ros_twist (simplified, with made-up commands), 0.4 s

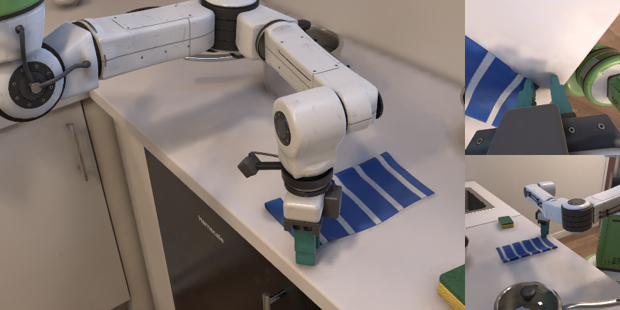R 314 -405 14, 0 0 -100, -100 10 0, 27. Camera -340 -459 644, 80 19 -57, 18 -98 -8

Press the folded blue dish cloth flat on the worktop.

twist: {linear: {x: -0.005, y: 0.004, z: 0.074}, angular: {x: 0.01, y: 0.01, z: 0.00}}
gripper: {position: 0.056}
